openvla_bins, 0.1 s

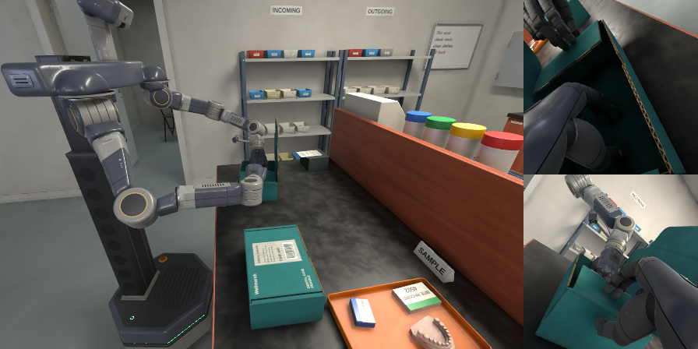R -35 29 925, 4 40 92, 3 -92 40, 35, tips 15 22 124, 23 72 125, 6 71 125, -10 40 66, -22 39 59. L -28 22 1096, 1 90 43, -8 -43 90, 33, tips 14 -23 124, 24 -71 125, 6 -71 125, -10 -40 66, -22 -39 59. Base. Camera 1337, -2 -90 -44

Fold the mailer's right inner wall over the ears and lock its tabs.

128 129 130 107 128 129 94 128 128 128 128 127 128 128 128 128 128 128 128 128 128 128 128 128 128 128 128 128 82 128 128 128 128 128 128 128 128 128 128 128 128 128 128 128 128 128 128
